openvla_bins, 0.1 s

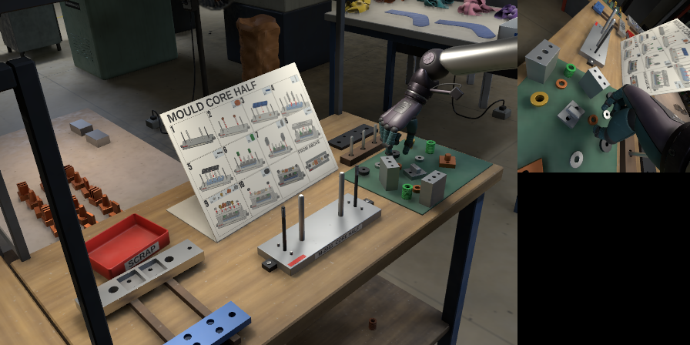R 359 -51 1353, 5 86 50, -87 29 -40, 21, tips 15 22 124, 15 72 125, 6 44 75, -10 40 66, -21 39 60. Base. Camera 702, -6 -86 -50

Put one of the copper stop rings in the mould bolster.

128 131 130 128 128 128 56 128 128 128 128 128 128 128 128 128 128 128 128 128 128 128 128 128 128
